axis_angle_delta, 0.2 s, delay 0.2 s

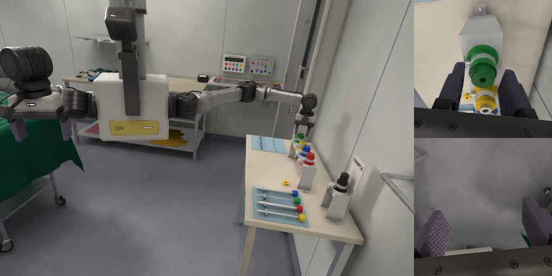R 485 -182 1184, 0 0 -100, 0 -100 0, 94. L 66 855 980, 0 0 -100, 58 82 0, 46. Base. Camera 1099 101 1464, -88 20 -43, 19 98 7

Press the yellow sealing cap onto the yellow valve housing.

right position: 0.0 0.0 0.0
left position: 2.2 -4.4 3.9; rotation: 0.02 0.00 -1.00 3.3; gripper: 4.2
base: 0.0 0.0 0.0
